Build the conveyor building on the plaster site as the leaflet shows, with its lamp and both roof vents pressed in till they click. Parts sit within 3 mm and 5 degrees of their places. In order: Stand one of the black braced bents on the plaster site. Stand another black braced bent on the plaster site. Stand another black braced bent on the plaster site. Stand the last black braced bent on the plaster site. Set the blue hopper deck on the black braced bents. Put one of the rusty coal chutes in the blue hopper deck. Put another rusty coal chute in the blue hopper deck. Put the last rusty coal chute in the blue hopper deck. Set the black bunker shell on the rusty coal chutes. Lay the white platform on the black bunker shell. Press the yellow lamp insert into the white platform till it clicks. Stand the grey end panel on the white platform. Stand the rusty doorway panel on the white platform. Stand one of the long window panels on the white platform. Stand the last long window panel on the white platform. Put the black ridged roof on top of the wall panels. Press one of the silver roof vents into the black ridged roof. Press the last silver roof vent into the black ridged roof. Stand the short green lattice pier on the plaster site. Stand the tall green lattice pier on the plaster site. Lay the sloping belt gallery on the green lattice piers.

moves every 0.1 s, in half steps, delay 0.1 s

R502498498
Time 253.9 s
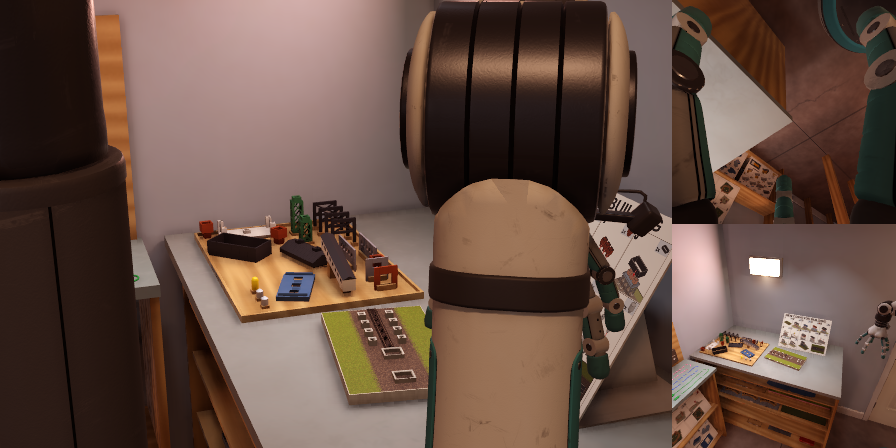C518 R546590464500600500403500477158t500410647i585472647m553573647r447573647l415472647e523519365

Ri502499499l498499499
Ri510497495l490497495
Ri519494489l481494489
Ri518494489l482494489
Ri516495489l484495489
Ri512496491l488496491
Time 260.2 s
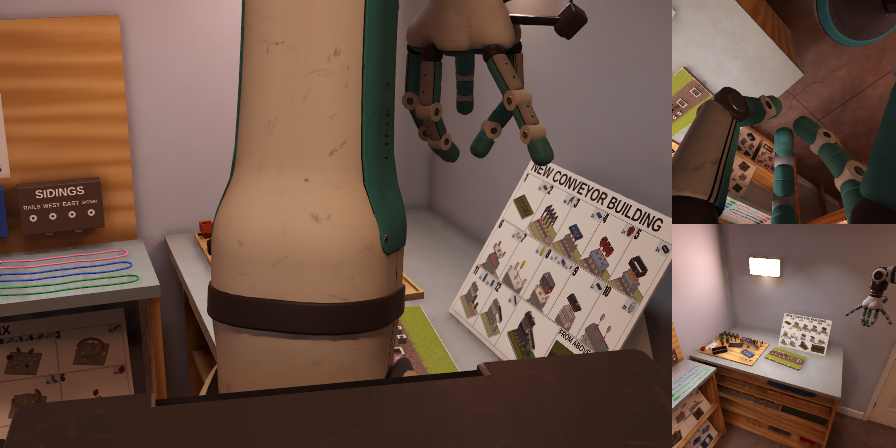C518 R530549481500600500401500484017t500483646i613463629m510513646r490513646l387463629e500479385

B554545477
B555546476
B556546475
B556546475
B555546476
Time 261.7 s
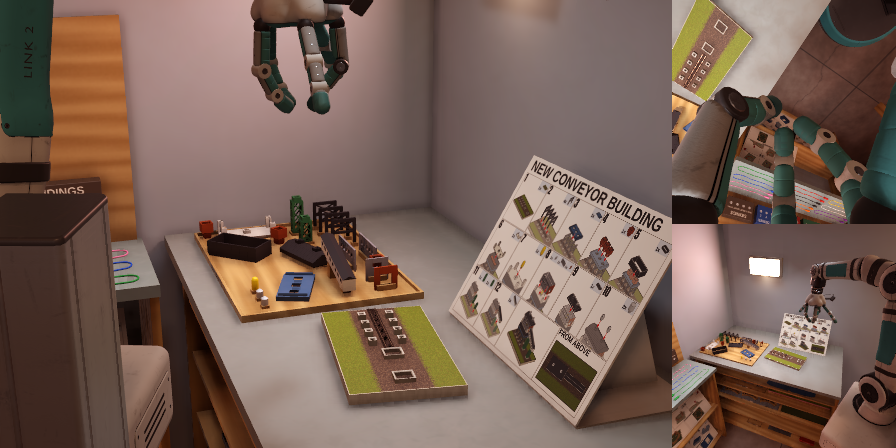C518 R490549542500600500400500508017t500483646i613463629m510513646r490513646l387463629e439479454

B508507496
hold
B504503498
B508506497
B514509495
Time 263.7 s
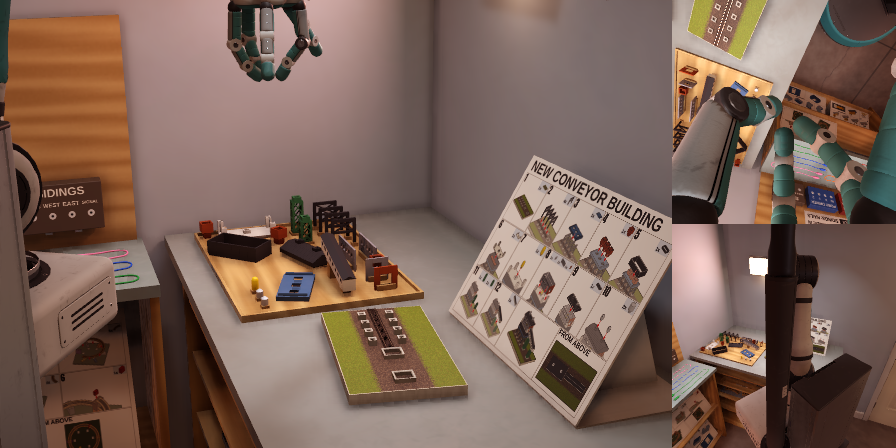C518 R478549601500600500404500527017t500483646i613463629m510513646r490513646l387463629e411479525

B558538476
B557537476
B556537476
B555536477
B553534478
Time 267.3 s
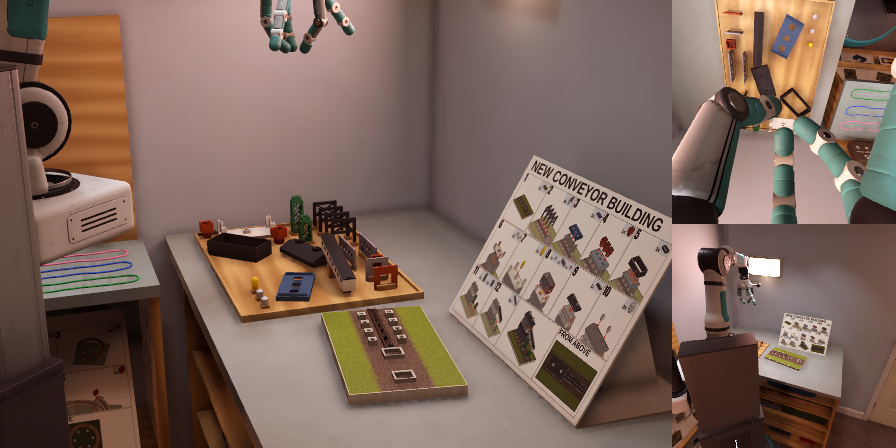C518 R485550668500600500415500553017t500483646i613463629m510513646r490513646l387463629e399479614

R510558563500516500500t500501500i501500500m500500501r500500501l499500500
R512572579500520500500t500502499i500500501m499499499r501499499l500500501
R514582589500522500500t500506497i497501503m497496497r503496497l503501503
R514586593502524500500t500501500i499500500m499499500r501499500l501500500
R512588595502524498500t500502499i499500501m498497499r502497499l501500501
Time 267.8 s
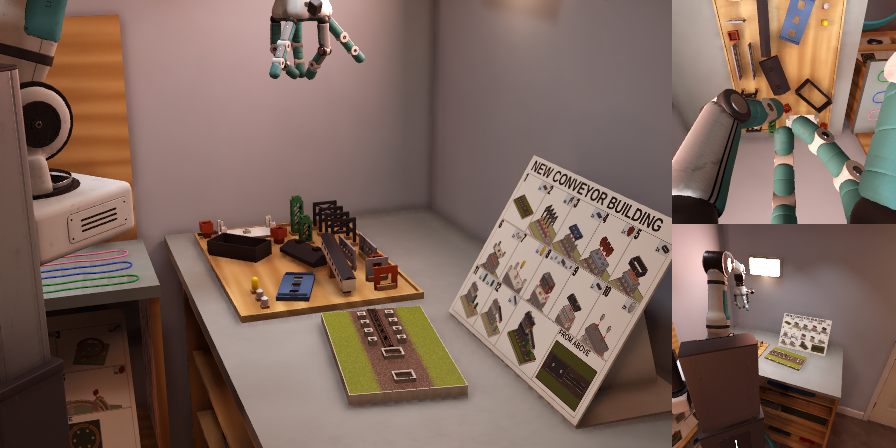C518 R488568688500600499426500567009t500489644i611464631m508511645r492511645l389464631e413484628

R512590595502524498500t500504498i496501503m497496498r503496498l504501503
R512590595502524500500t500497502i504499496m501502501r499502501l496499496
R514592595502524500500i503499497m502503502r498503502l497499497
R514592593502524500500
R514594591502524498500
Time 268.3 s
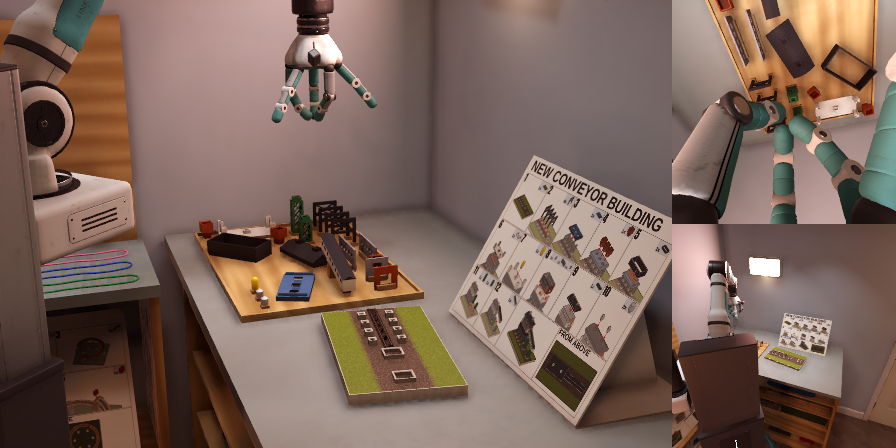C518 R492590712499600499440501580010t500487646i611464630m508511646r492511646l389464630e424495643

R514594591502524498500
R514596591504524499500
R513598587504522499500
R513598583502520498500
R511592573502518498500
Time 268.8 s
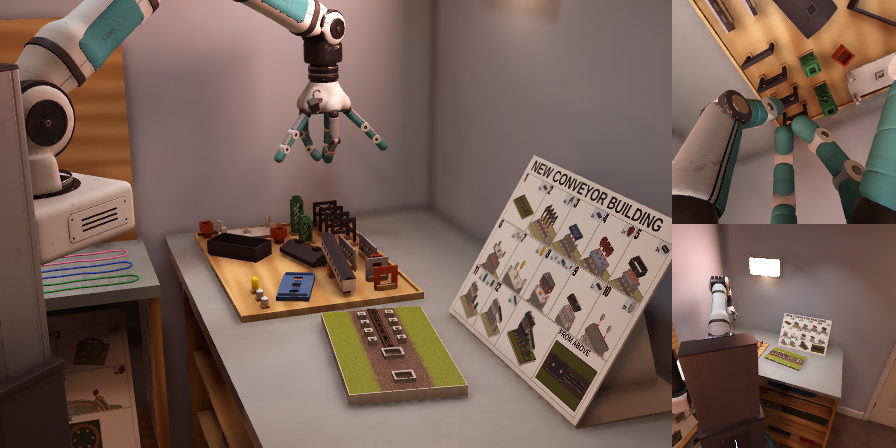C518 R495616736499600499459500591014t500485647i612463629m509512647r491512647l388463629e434517663

R509586559502516500500
R508572537502510500500
R505558517502506500500
R501532504
hold
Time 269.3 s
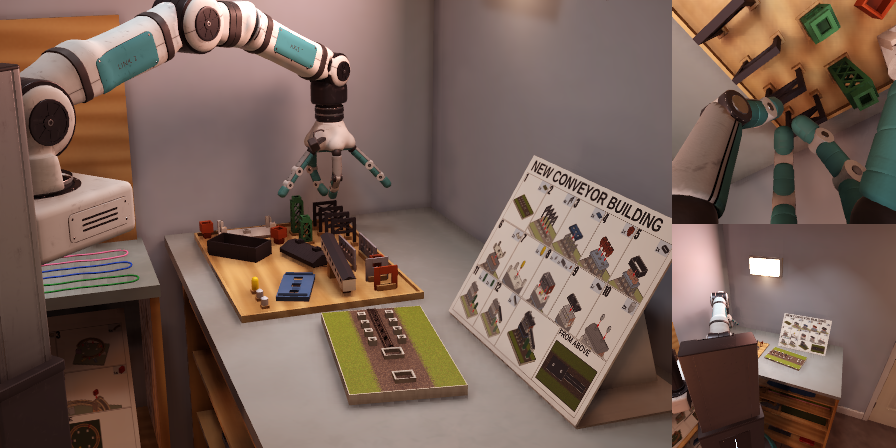C518 R498637750499600499470501595014t500485647i612463629m509512647r491512647l388463629e439541674

R500498498
hold
hold
R499504496
R499510494
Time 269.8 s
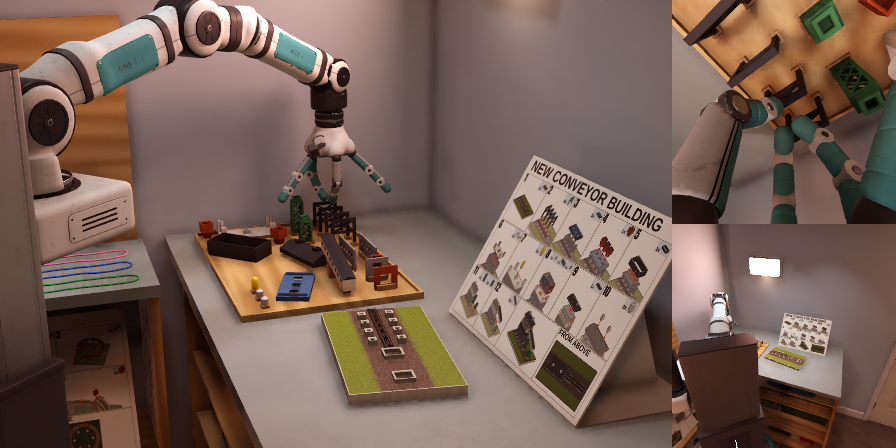C518 R497639750500600500470500596014t500485647i612463629m509512647r491512647l388463629e439542674

R499516494
R499518496502498500500
R499518496
R500514498
R500508498
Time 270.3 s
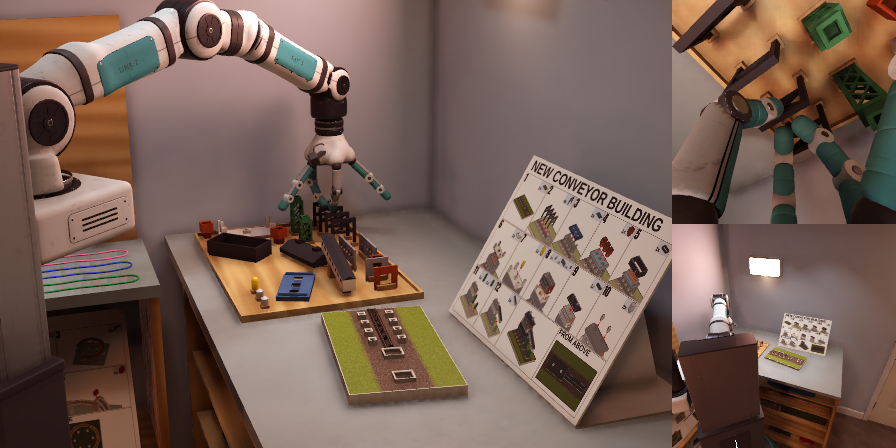C518 R497643750500600500470500595014t500485647i612463629m509512647r491512647l388463629e439543674

R500502498
hold
R499498496
Rt500502500m499499500r501499500
Rt500505500m497496500r503496500
Rt500505500
Rt500505500m497496500r503496500
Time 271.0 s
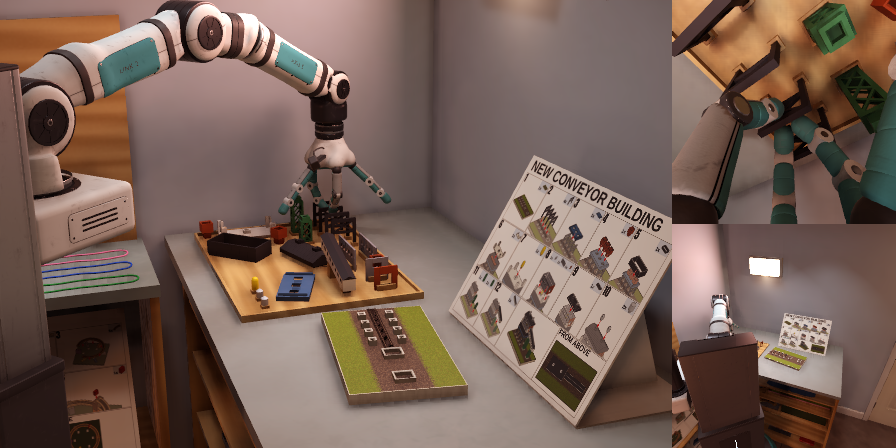C518 R497645750500600500469500595011t500487647i612463629m508511647r492511647l388463629e439544674

Rt500504500m496495500r504495500
Rt500502499m498498499r502498499
R500498498t500504497i497501503m497497497r503497497l503501503
R500492498i494502505l506502505
R500484498
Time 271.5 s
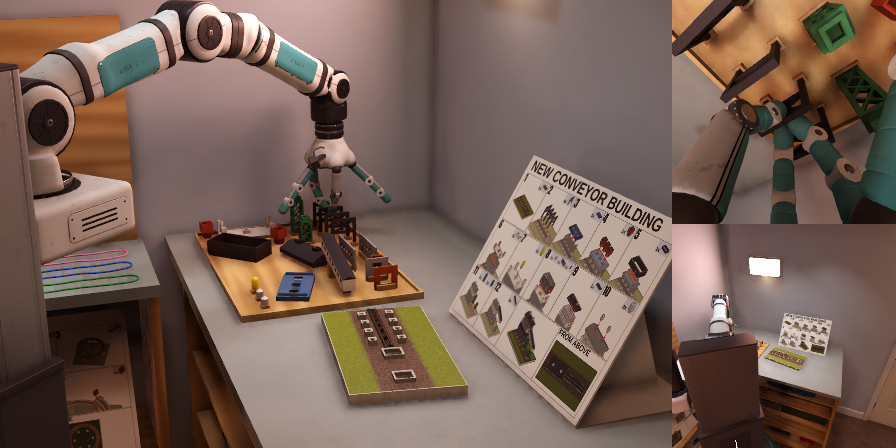C518 R497644750500600500470500595006t500490647i612463630m507509648r493509648l388463630e439544674

R499476496
R499476496i495502504m498497498l505502504
R500484498r502497498
R500494498
hold
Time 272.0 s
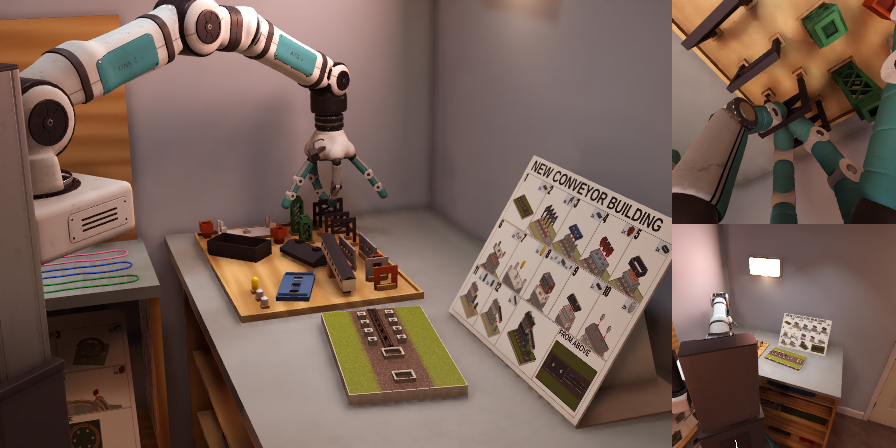C518 R497640750500600500470499595006t500490647i604466636m507509647r493509647l396466636e439541674

hold
R499472494
R502446486
R505424467
R507420442500502500500
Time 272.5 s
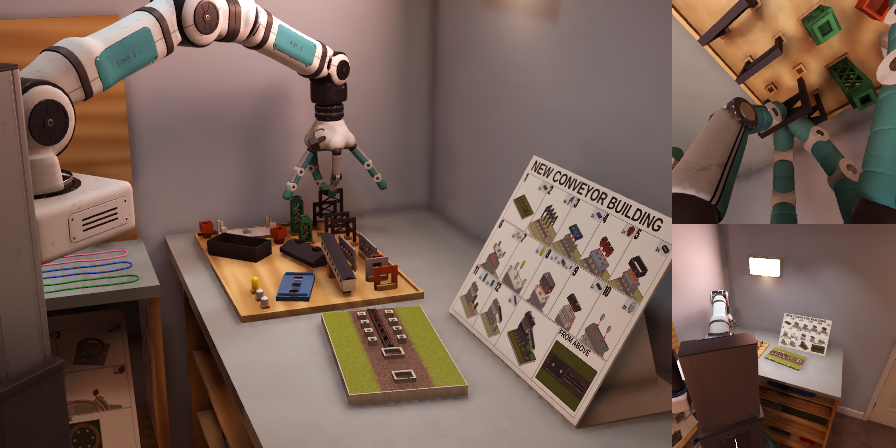C518 R498633748500600501469499595006t500490647i602467638m507509647r493509647l397467638e438537672

R513424415500504500500
R518438390498504500500
R521458375498504502500
R521472371498506502500
R520486367
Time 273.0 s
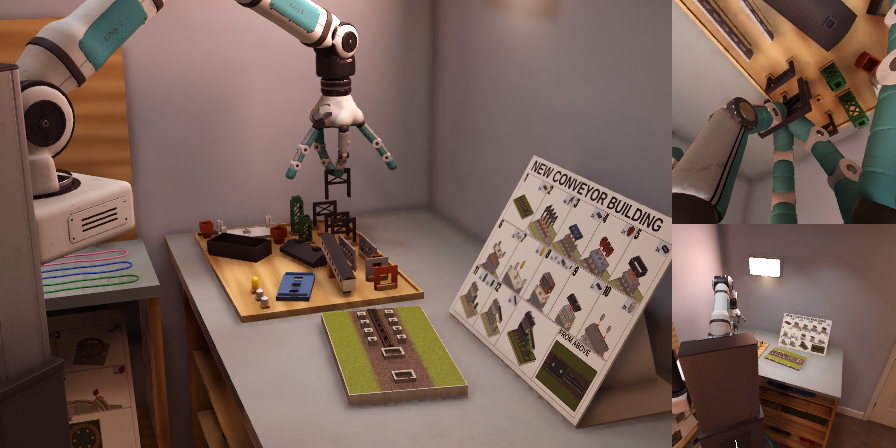C518 R502617722500600501473499596006t500490647i602467638m507509647r493509647l397467638e437514658

R520494367498504500500
R520502367498506500500
R520506367498506500500
R521512369498504500500
R519516370498504500500i499500500m497498499r503498499l501500500
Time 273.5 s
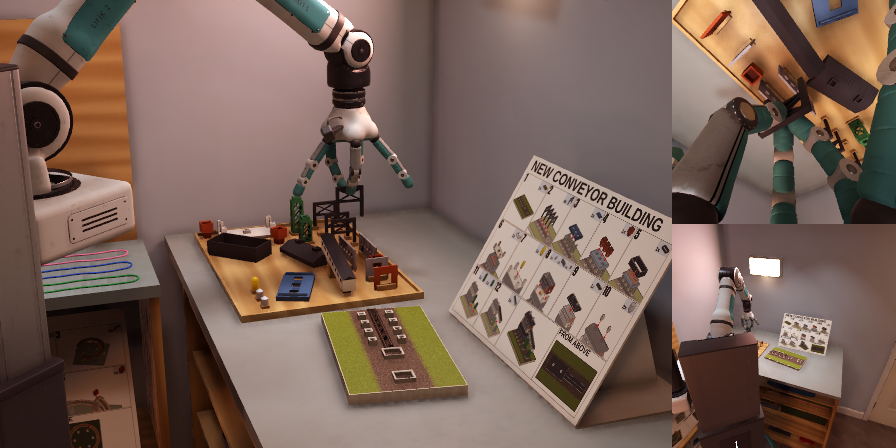C518 R507618687499600500477500597006t500490647i602467638m507509647r493509647l397467638e436501641

R519520370496506501500
R519524370498506500500
R519528372498506500500
R519530374t500504498m498497497r502497497
R517532384498504498500
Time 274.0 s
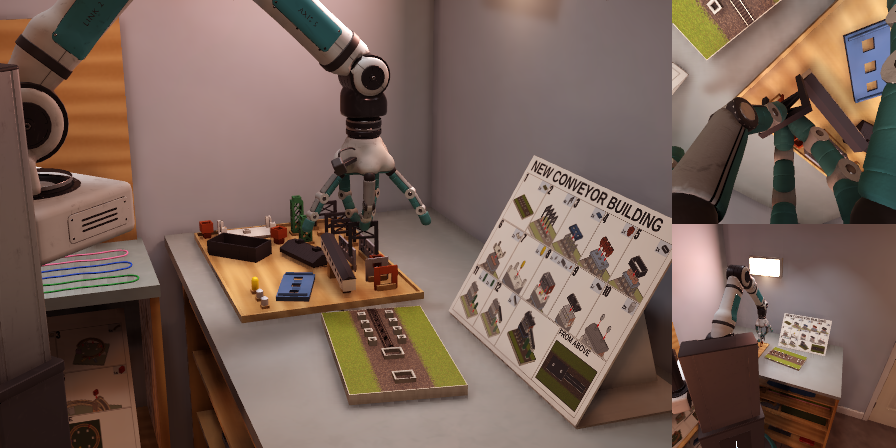C518 R513624653499600499482500598006t500490647i601467638m507509648r493509648l399467638e439498627

R514534395498504498500
R511534415498504500500
R508532436r502497499
R504530461
R501528482
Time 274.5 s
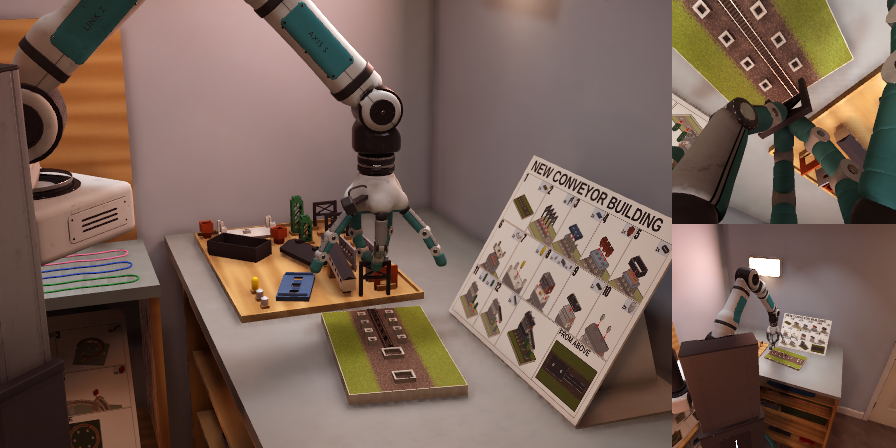C518 R516634630498600499485501599006t500490647i601467638m507509647r493509647l399467638e444500618

R499518494
hold
hold
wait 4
R496496499
hold
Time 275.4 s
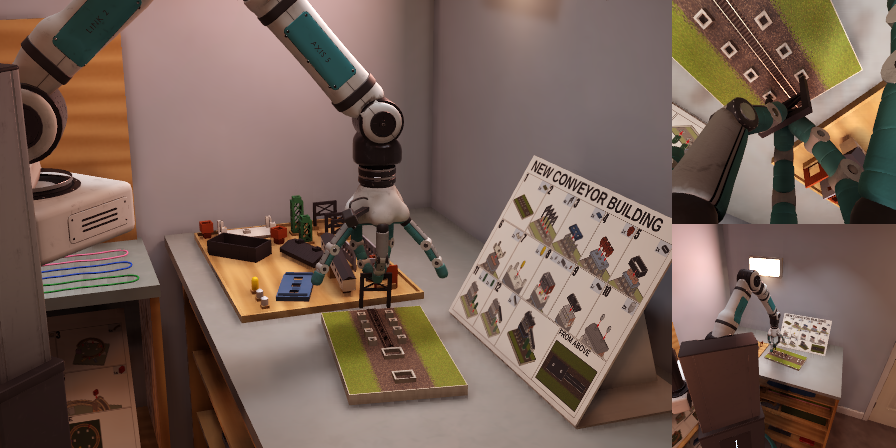C518 R517637629499600498485501599006t500490647i601467638m507509647r493509647l399467638e447502617

hold
Rm498498499r503497498
R498500500
R498502500500500498500
R496504499501500494500
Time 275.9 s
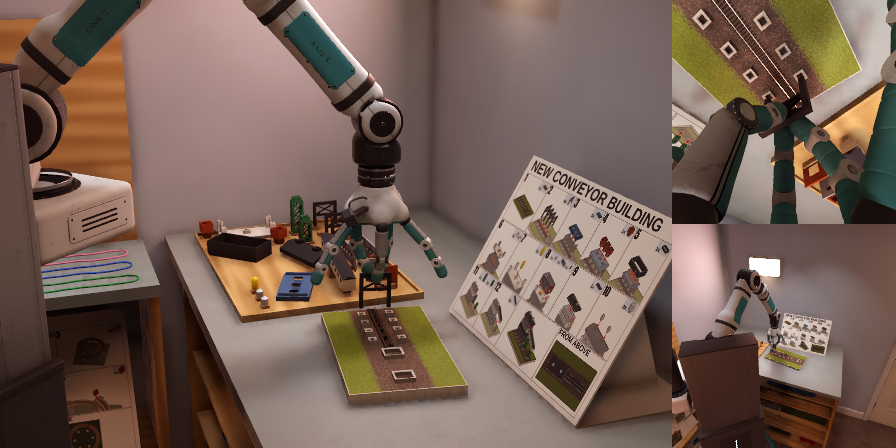C518 R517637629499600498485502599006t500491647i601467638m507510647r493509647l399467638e447502617

R496506499501500494500
R496506499501500494500
R496506499
R498506498
R498508498
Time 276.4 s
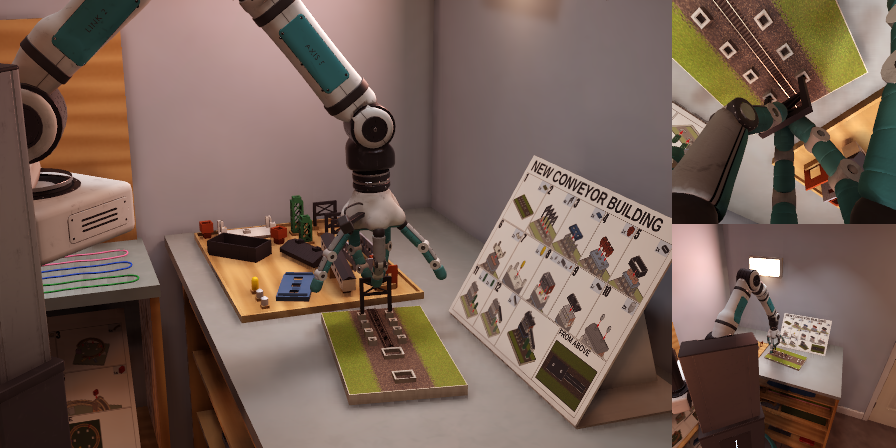C518 R516639629503600499485502599006t500491647i601467638m507510647r493509647l399467638e446501617

R498510498
R498510498
R498508498
R498504500
hold
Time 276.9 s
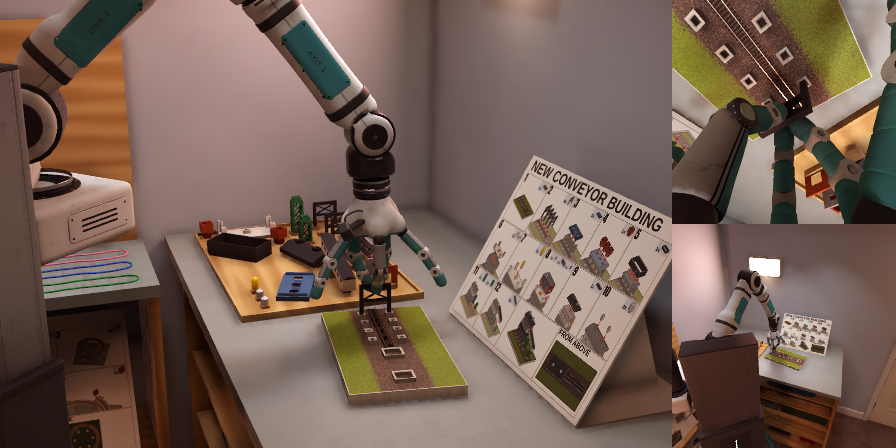C518 R516642628503600499485502599006t500491646i601467638m507509647r493509647l399467638e448503617

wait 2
Rt500502499m499499499r502498499
R498498498t500499500m500499500r500499500
Rm500501500r500501500
Rt500499500m501501500r499501500
Rt500499500
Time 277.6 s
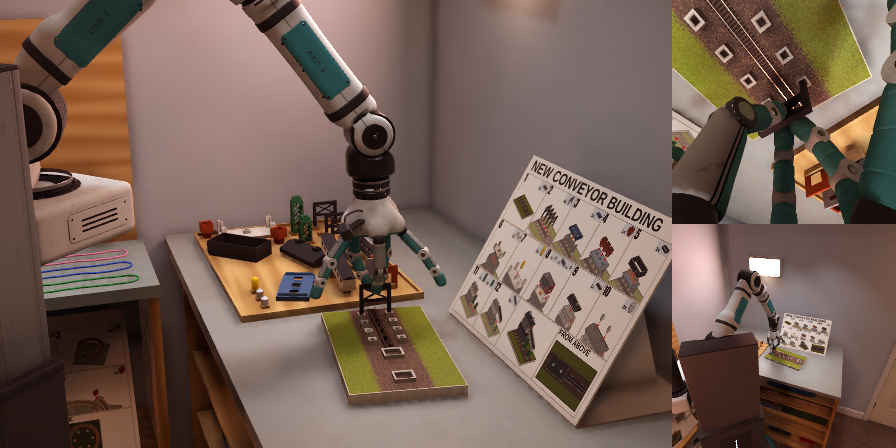C518 R516642629503600499485502599007t500489647i601467638m508510647r493510648l399467638e448503617

R498494500m501502500r499501500
R498480502t500497500m502503500r498503500
R497466509t500497500i503499498m501502500l497499498
R490466530t500497500i507498495r499502500l493498495
R484472557502498500500i508498494l492498494
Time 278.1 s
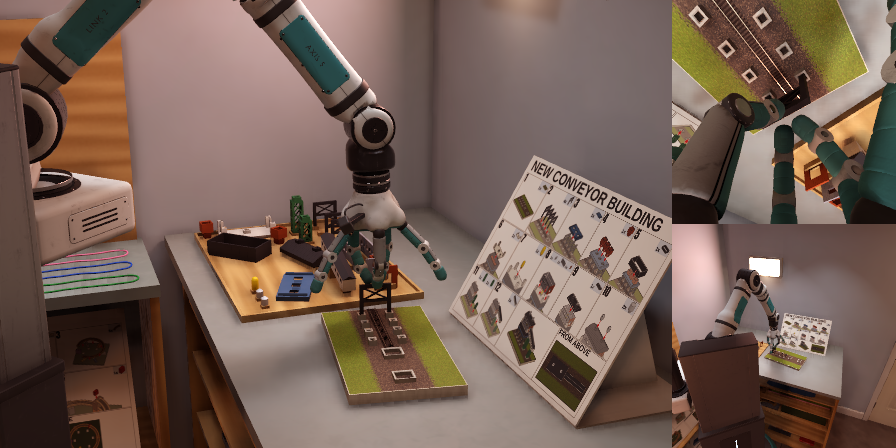C518 R516638629503600499485502599013t500487647i602467638m509512647r491512647l398467638e446501617

R481478586502496500500i507498494l493498494
R478482607502496502500i505498496r500499499l495498496
R474484619502496502500i504499497l496498497
R473488626504496499500i502499498
R473490628504496499500
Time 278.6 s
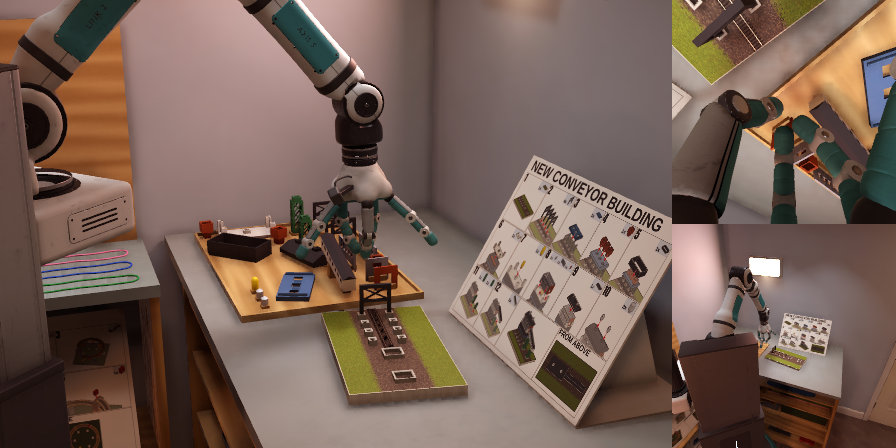C518 R511633656503600500482500598014t500485647i612464630m509513647r491512647l387463629e440500630

R471492626504496499500
R471494626504496499500
R473496628504496501500i501500500
R473498628504496501500
R473498628504494499500
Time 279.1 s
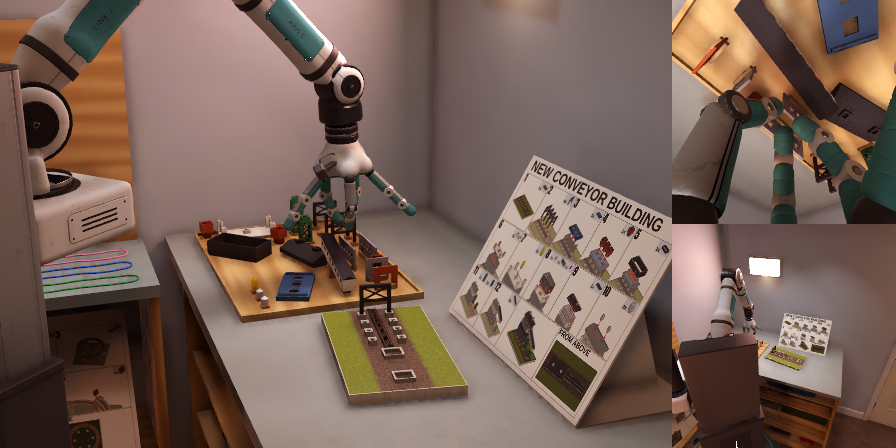C518 R504631691503600503478498598014t500485647i613463629m509513647r491512646l387463629e438505645

R473498626504494499500
R473500626504496499500
R473502626504496499500
R473504628504496499500
R475506627504496501500
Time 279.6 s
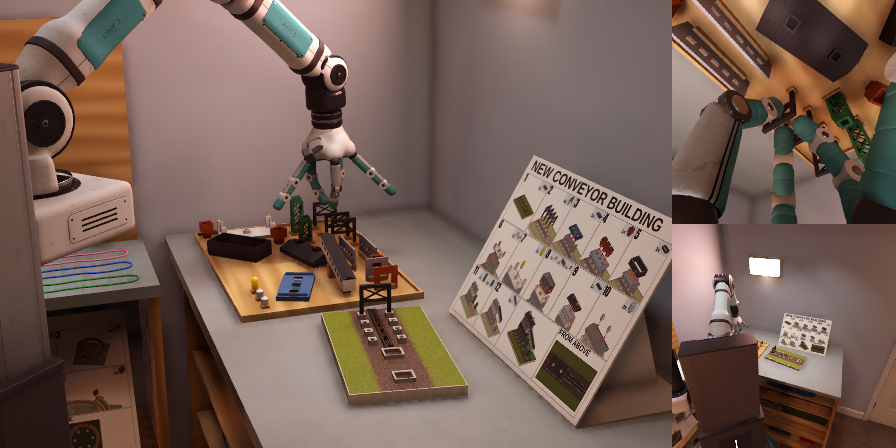C518 R497632722503600505474496597014t500485647i613464629m509513647r491512646l387463629e436513657

R474510623504496501500
R476512611504496499500
R478516596504496499500
R486524567504498499500
R492532538
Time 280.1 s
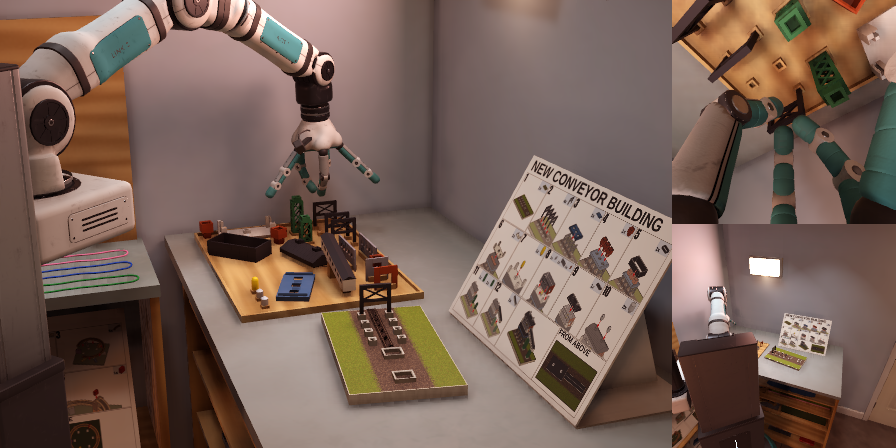C518 R491635754503600507471494596014t500485647i613464629m509513647r491512646l387463629e435532673

R496520515
R500506502
hold
hold
R500498498
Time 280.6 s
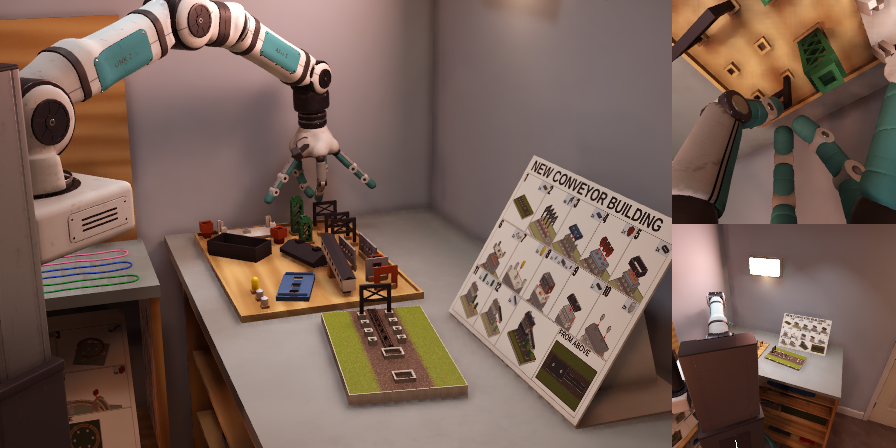C518 R490640759503600508471494595014t500485647i613464629m509513647r491512646l387463629e435539676

hold
R502498498
hold
R501498496
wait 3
R500508498500498500500
R499518496
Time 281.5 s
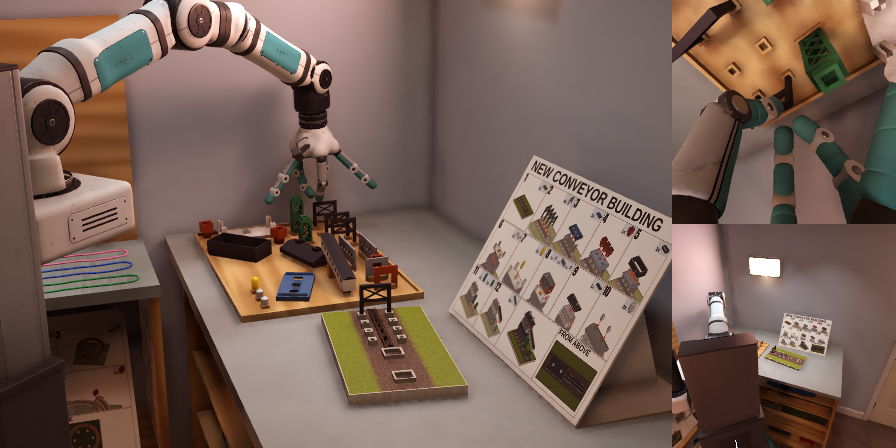C518 R490640759503600508471493595014t500485647i613464629m509513647r491512646l387463629e435539676

R499522496
R500516498
R500508498
hold
hold
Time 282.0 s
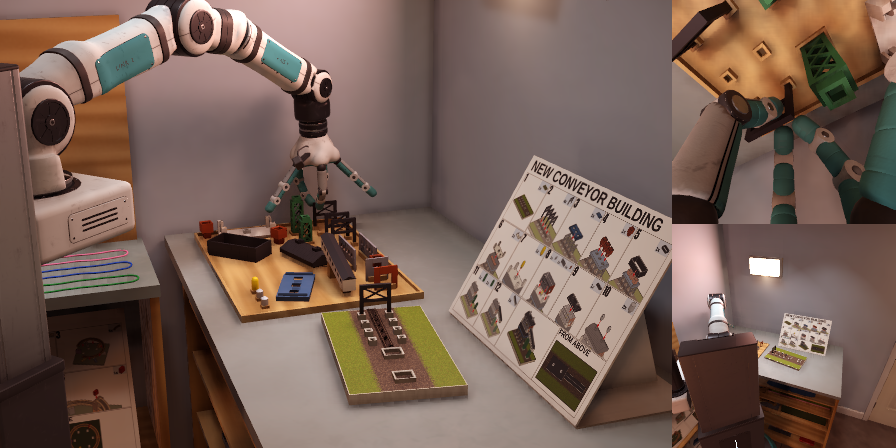C518 R490644759503600508470494595014t500485647i613464629m509513647r491512646l387463629e435542677

hold
Rt500504500m497497500r502498500
Rt500505500m497495500r503496500
Rt500505500m496495500
Rt500506500m496495499r503496500
Rt500501499m495493501
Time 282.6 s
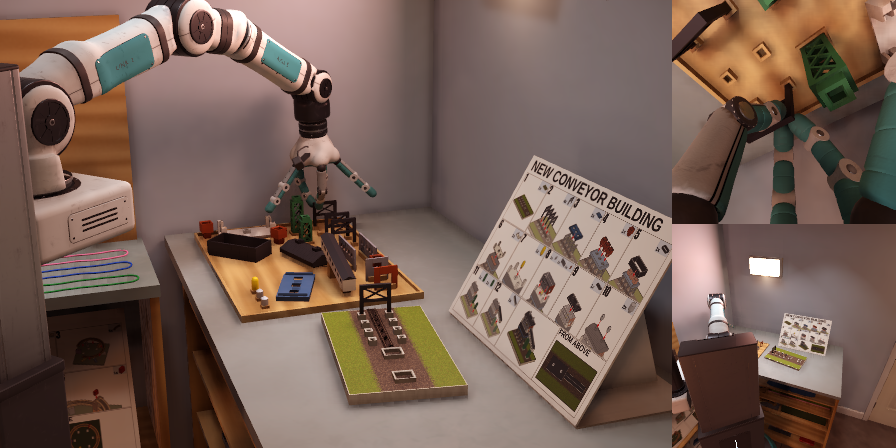C518 R490644759503600508470493595007t500489647i613464629m507509648r493509647l387463629e435542677

Rt500504497i499500501m497496497r502497498
R499496496i497501503r503497497l503501503
R500488498i496501504l504502504
R502480498i495501504l505502504
R500474498r502498498
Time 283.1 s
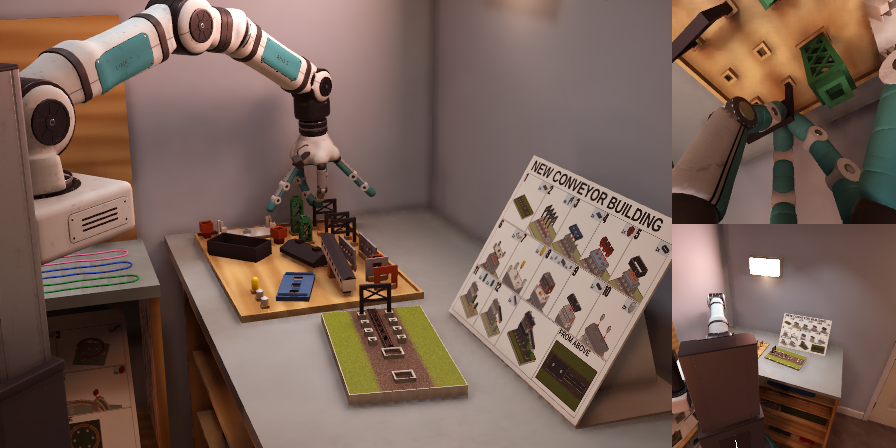C518 R490643759503600508470493595005t500490647i610464632m507508648r493508647l390464632e435541676

R499478496i498501502l502501502
Ri496502503m498498498l505501504
hold
R500498498i498501501m497497497l502500501
Ri498501502m497496498
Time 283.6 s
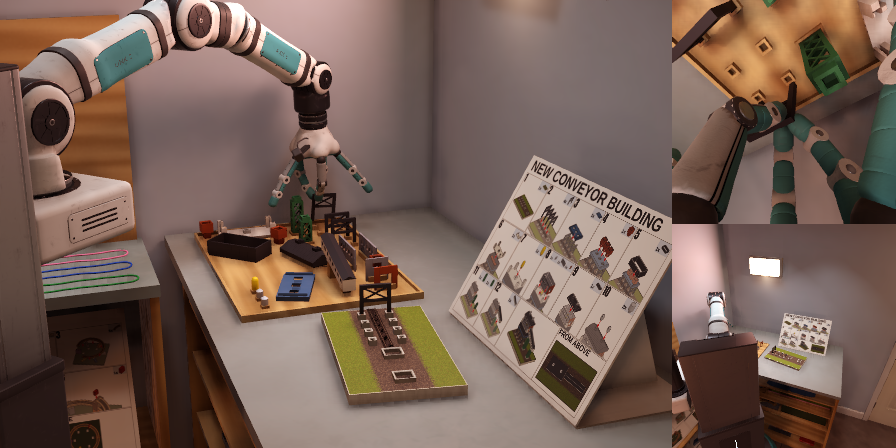C518 R490640759503600508470494595006t500490646i604467637m507509647r493509646l397466637e435539676

R501486492i498500501l500501500
R503466481l502501502
R508450458500502500500i500499500
R510446434i499500500
R514450409498502498500i499500500l499499499
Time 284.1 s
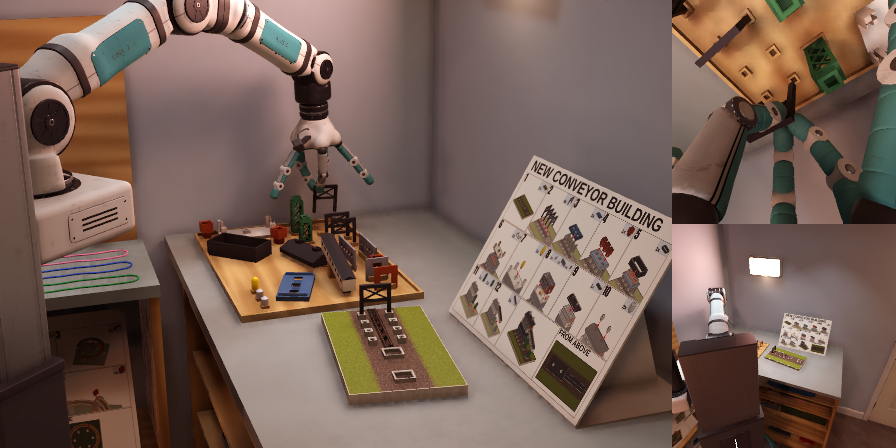C518 R491633753503600508471494595005t500490646i603466637m506508647r493509646l397467638e434532673

R518454390498504498500i500501500l497499497
R520460380498506498500i501500500
R521466375l500500499
R521472373496504499500i499500501l503501502
R521474371496504499500i500500499
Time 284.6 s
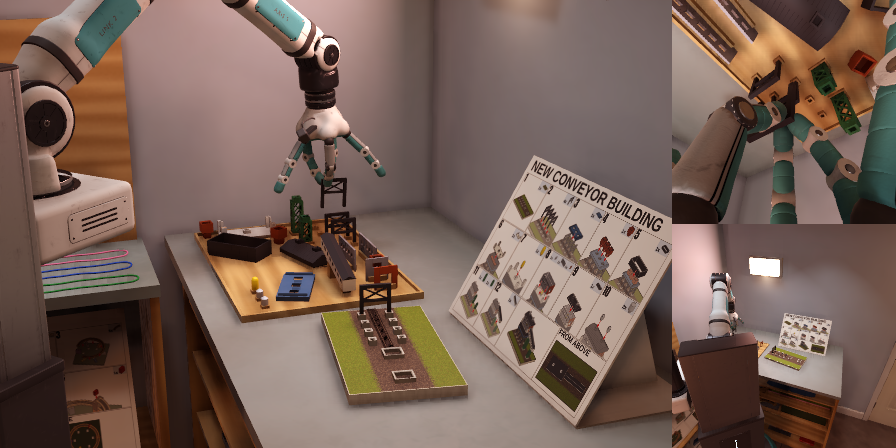C518 R496623723505600507474495596005t500490646i603467638m506508647r493509646l396466636e433510657

R521478373498504498500
R521482373498506498500
R521484371496506499500i500500501
R521486371496504499500
R521488371498504498500
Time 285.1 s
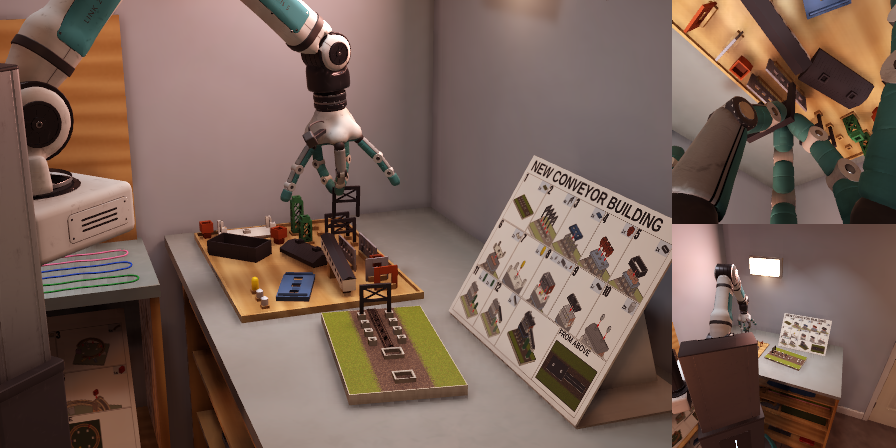C518 R502618690507600504478497598005t500490646i603466637m506508647r493509646l399467638e431497640

R521490373498506498500i502499498r502497499
R521492373
R521496373496504499500
R519500372496506499500
R519502372497506496500
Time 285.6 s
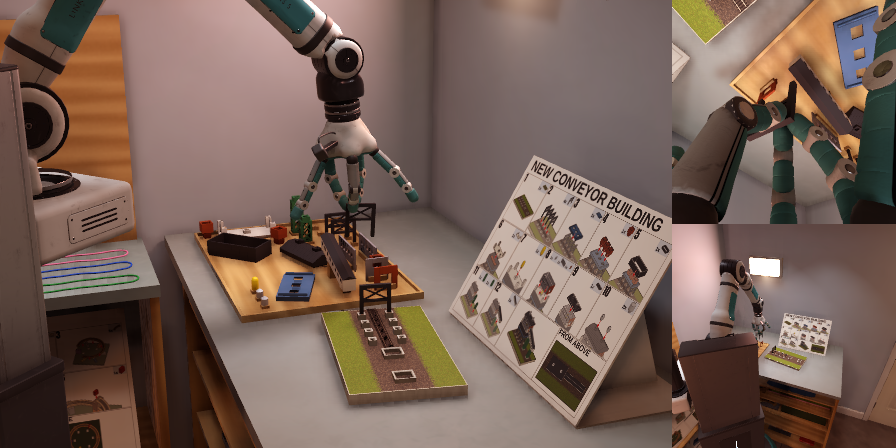C518 R508616656508600503482499598005t500490647i601467639m506508647r493509647l399467638e429491625

R519506372497504496500
R521512373498504498500
R517528388498504498500
R513550415498504498500
R506562448
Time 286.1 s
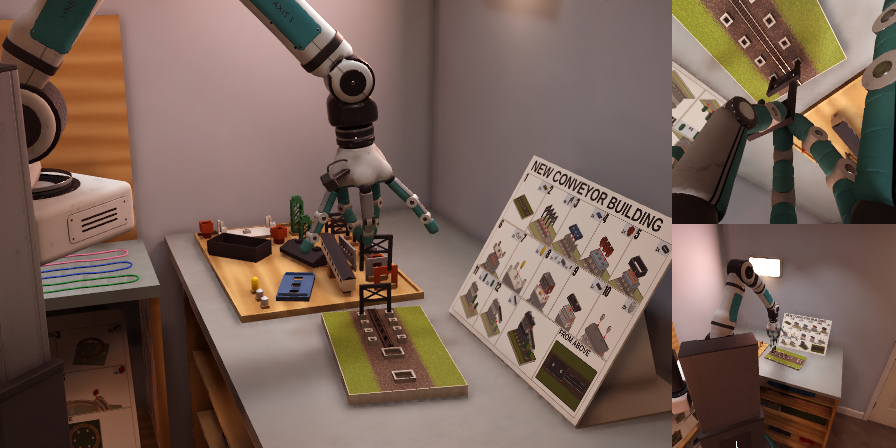C518 R513621624510599502486500599005t500490647i601467639m506508647r493509647l399467638e431490613

R503564479
R499554496
R498544502
R498528500
R498512500
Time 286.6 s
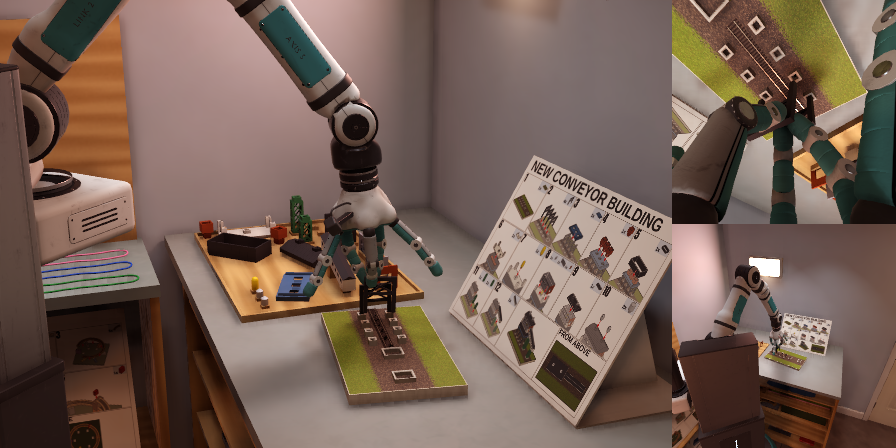C518 R514636620510600501487501599005t500490647i601467639m506508647r493509647l399467638e441496612

hold
Rt500503499i505499496m496497497
hold
hold
Rm498497498r503498498
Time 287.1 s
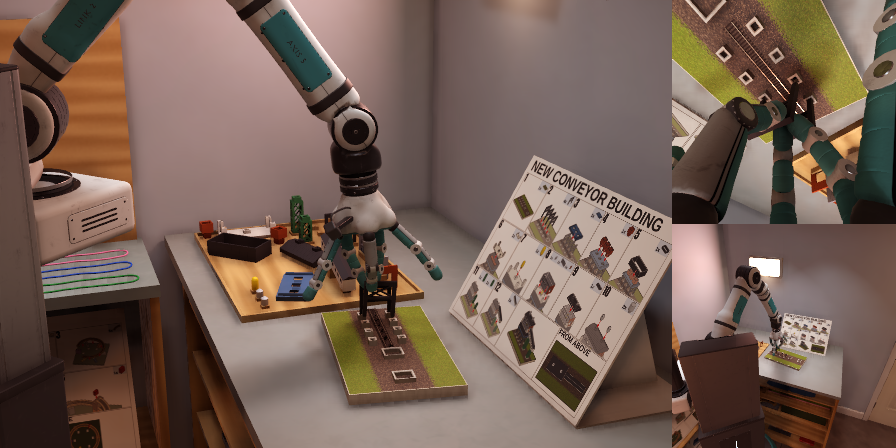C518 R514637620510599501487501599005t500490647i602467638m506508647r493508647l399467638e442497612

R496498499
hold
hold
R498498500
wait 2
R498498500498500498500
